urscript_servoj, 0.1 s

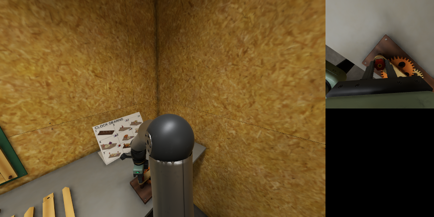R joints 47 10 27 124 -6 47 118, 395 -148 94, 0 0 -100, 71 -70 0, 32. Torso joints 499. Base. Camera -3 83 671, 66 -67 -34, -72 -70 0
servoj([0.8277, 0.1796, 0.4675, 2.1698, -0.1072, 0.8178, 2.0573])
rq_move(182)
set_torso([0.499])
set_base([0.000, 0.000, 0.0000])

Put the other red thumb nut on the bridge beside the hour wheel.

servoj([0.7536, 0.1744, 0.3851, 2.1720, -0.0844, 0.8118, 2.5051])
rq_move(194)
